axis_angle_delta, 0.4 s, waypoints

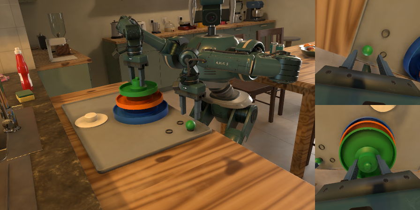R 444 -95 151, 0 0 -100, 1 -100 0, 51. L 435 186 75, 0 0 -100, -7 -100 0, 58. Base. Camera 1079 711 454, -63 -68 -38, -71 70 -7

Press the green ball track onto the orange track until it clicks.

right position: -0.1 0.0 0.0; rotation: 0.60 -0.80 0.01 0.2; gripper: 6.8
left position: 0.0 0.0 0.0
base: 0.0 0.0 0.0
